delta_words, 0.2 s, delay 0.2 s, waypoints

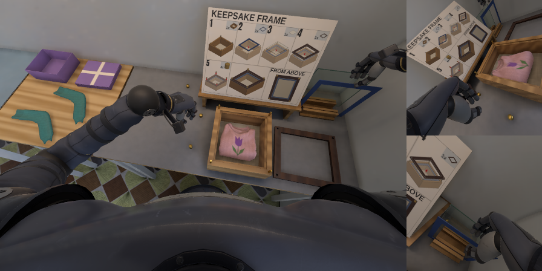R 546 446 416, 0 100 0, 15 0 99, 26, tips 15 26 124, 21 67 125, 4 67 125, -13 68 121, -28 70 109. L -58 515 297, 0 100 0, -71 0 -71, 12, tips 15 -33 125, 21 -60 126, 4 -60 125, -13 -61 121, -27 -63 109. Base. Head 0 66. Camera 1469, 0 91 41, 100 0 0

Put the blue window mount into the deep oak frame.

R right 11 down 3 away 11 cw 1 open 1t500500500i500500500m500500500r500500500l500500500 L up 1 tipaway 0 open 1t499500500i500500500m500500500r500500500l500500500 B500500500 E501500
